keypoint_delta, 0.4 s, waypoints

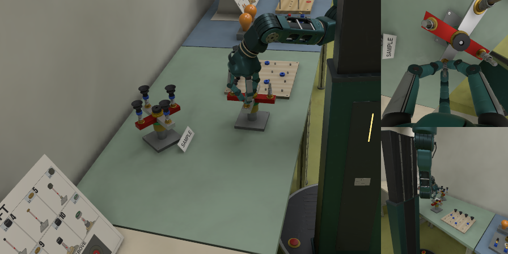R 84 740 1142, 0 100 0, 94 0 -35, 12, tips 0 -13 152, 13 7 153, -13 8 152. Base. Camera 877, -7 59 81, 99 12 0

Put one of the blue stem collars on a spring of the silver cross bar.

R500465500492499504507499497t500494500i503502500m497502500
